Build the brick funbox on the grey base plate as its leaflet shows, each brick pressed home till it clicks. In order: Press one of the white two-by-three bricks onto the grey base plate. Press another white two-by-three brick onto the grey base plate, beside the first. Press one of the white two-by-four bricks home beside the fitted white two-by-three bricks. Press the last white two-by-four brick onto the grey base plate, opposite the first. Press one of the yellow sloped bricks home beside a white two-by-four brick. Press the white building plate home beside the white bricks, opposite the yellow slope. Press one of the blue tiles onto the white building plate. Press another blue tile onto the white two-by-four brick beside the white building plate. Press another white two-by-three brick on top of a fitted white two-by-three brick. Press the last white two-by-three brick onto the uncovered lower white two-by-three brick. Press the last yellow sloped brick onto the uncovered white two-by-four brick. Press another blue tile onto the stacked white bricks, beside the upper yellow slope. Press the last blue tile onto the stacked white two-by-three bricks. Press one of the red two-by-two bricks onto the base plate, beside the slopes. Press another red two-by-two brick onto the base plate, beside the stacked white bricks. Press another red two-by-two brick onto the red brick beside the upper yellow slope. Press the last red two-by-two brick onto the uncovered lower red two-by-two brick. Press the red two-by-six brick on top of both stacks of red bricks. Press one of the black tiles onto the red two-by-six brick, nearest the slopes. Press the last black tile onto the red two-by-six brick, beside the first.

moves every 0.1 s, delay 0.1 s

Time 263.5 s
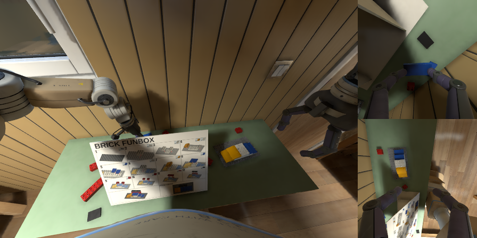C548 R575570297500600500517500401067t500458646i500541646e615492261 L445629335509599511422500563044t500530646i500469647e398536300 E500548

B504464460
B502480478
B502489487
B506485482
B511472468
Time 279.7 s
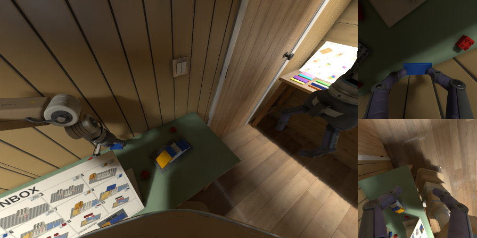C548 R575570297500600500517500402067t500458646i500541646e616492262 L423631329501597525400500506044t500530646i500469647e381539291 E500548

L557498518501526500500
L559498515500525499500
L560498509500524499500
L559498503501522500500
L560499495501521500500
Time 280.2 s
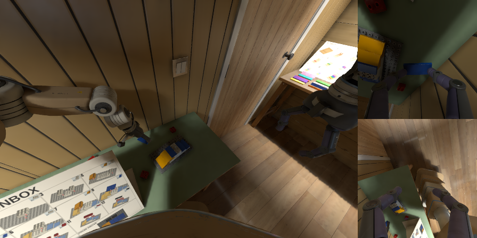C548 R575570297500600500517500402067t500458646i500541646e616492262 L455631337513597522414500551044t500530646i500469647e405540302 E500548

L559499489500518499500e546501510
L556499485500515499500
L552501483501513500500
L540504484501509500500
L525506490500505499500
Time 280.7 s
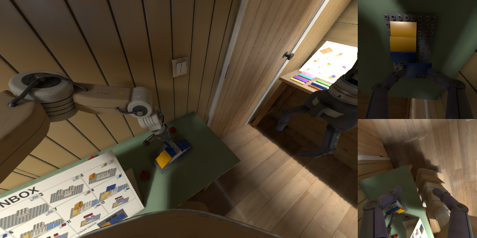C548 R575570297500600500517500402067t500458646i500541646e616492262 L486632330519597517433500574044t500530646i500469647e427541305 E500548

L511504494500502499500
L502501497
hold
hold
hold
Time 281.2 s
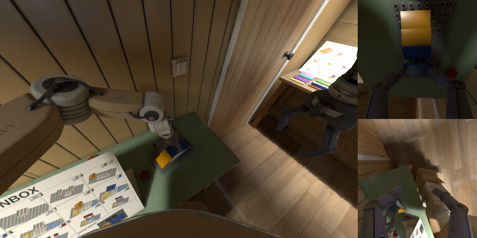C548 R575570297500600500517500402067t500458646i500541646e616492262 L491634329520597517435500576044t500530646i500469647e430543305 E500548

hold
hold
L497498499
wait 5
L499499499
hold
hold
L499501498
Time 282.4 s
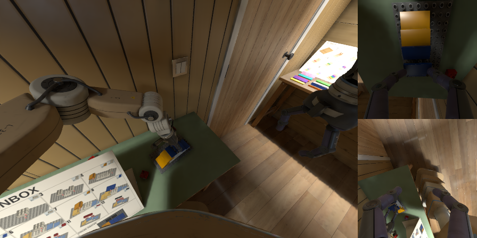C548 R575570297500600500517500402067t500458646i500541646e616492262 L490634329520597517435500576044t500530646i500469647e429543305 E500548

L499503496
L499504497
L499505498
L499505499
L499504499
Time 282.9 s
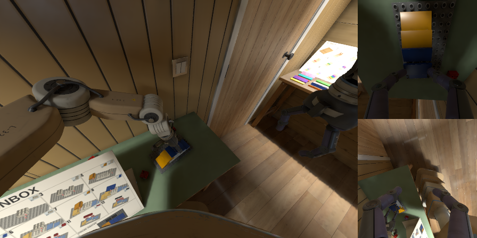C548 R575570297500600500517500402067t500458646i500541646e616492262 L491637328520597517435500576044t500530646i500469647e429545305 E500548

hold
hold
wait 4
L499502499
L499505499
L500508499
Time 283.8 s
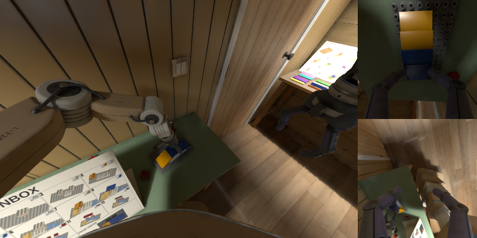C548 R575570297500600500517500402067t500458646i500541646e616492262 L491638328520596517435500576044t500530646i500469646e430546305 E500548

L500511500
L500512500501499501500
L500510500502499502500
L499511500499500500500
L499509501497501498500
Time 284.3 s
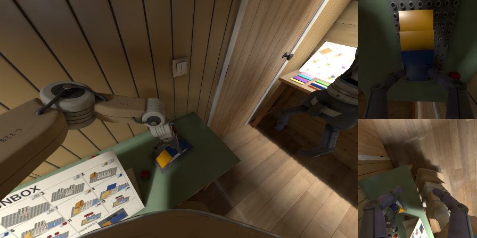C548 R575570298500600500517500401067t500458646i500541646e616492263 L491639329520596517435499576045t500531645i500469645e431547306 E500548

L498504500
L499499498501499501500
L499498498
hold
hold
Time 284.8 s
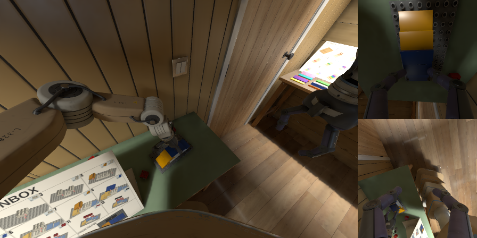C548 R575570297500600500517500401067t500458646i500541646e615492262 L490639328520597517435500576044t500530646i500469646e430546305 E500548

hold
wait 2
L499499498
L499500497
hold
hold
